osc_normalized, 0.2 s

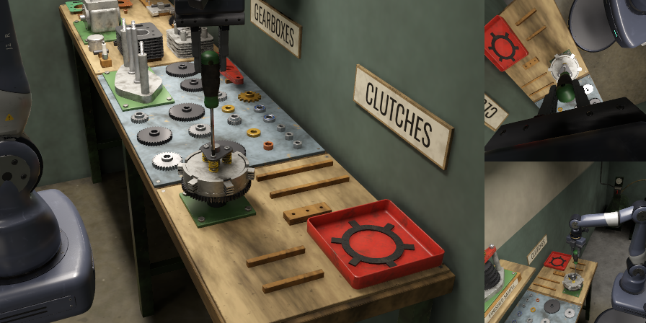R 426 75 310, -1 0 -100, -97 25 1, 31. Base. Camera 83 -880 715, 33 79 -51, 92 -39 0

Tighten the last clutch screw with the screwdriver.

[-0.006, 0.010, 0.002, 0.002, 0.005, -0.482, 0.61, 0.000, 0.000, 0.000]
